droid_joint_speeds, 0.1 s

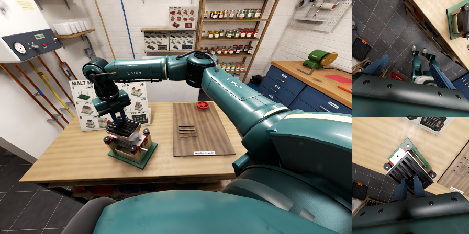R joints 95 15 -93 76 -85 89 54, 514 -32 221, 0 0 -100, 14 -99 0, 18. L joints 128 70 -94 128 120 -106 62, 298 271 368, 0 0 -100, 0 -100 0, 110. Torso joints 492. Base. Head -32 43. Camera 100 -44 565, 62 -39 -68, -53 -85 0

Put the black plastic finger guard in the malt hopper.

[0.00, -0.04, -0.02, -0.03, 0.01, 0.03, 0.05, 1.00, 0.00, 0.00, 0.00, 0.00, 0.00, 0.00, 0.00, 0.00, 0.000, 0.000, 0.000, 0.00, 0.00, 0.00]
